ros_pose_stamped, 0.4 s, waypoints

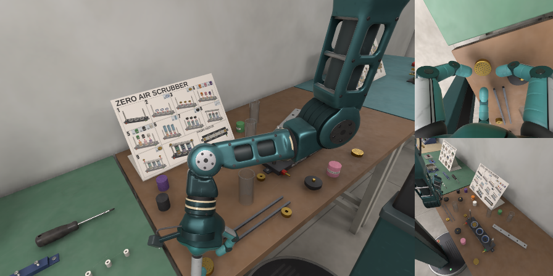R 140 312 834, 0 -1 -100, 68 -73 1, 48, tips 0 -32 136, 28 16 136, -28 16 136. Base. Camera -113 436 1336, 72 -45 -53, -57 -82 -8
pose: {position: {x: 0.1402, y: 0.3118, z: 0.8339}, orientation: {x: 0.930, y: 0.367, z: 0.000, w: 0.005}}
gripper: {position: 0.0479}
thumb: {thumb_x: 0.0000, thumb_y: -0.0320, thumb_z: 0.1359}
index: {index_x: 0.0280, index_y: 0.0162, index_z: 0.1364}
middle: {middle_x: -0.0280, middle_y: 0.0162, middle_z: 0.1363}
base: {forward: 0.0000, left: 0.0000, turn_left: 0.000}

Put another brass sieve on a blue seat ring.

pose: {position: {x: 0.1391, y: 0.3151, z: 0.7999}, orientation: {x: 0.929, y: 0.370, z: 0.000, w: 0.000}}
gripper: {position: 0.0480}
thumb: {thumb_x: 0.0000, thumb_y: -0.0322, thumb_z: 0.1360}
index: {index_x: 0.0279, index_y: 0.0165, index_z: 0.1363}
middle: {middle_x: -0.0279, middle_y: 0.0165, middle_z: 0.1362}
base: {forward: 0.0000, left: 0.0000, turn_left: 0.001}
